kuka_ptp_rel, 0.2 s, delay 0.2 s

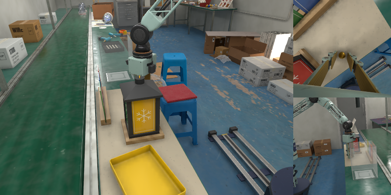R joints 28 64 74 0 42 -160, 875 -441 27, 0 0 -100, -74 -68 0, 46. Torso joints 160. Base. Camera 1064 428 551, -20 -85 -49, -97 24 -2

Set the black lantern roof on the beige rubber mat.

PTP_REL {A1 -0.19, A2 -2.86, A3 1.66, A4 -0.52, A5 0.12, A6 0.56}
